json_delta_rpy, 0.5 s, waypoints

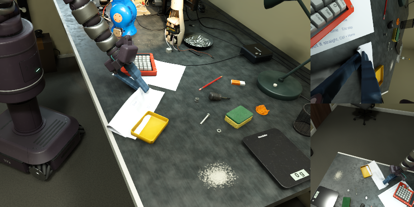R 753 -23 19, 70 0 -71, 71 -1 70, 2. Camera 1069 -870 713, -23 73 -65, 93 36 8

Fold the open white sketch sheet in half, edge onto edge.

{"arm": {"position": {"x": 0.0, "y": 0.8, "z": -0.1}, "rotation": {"roll": -0.2, "pitch": -0.8, "yaw": 0.0}, "grip": 0.00}}
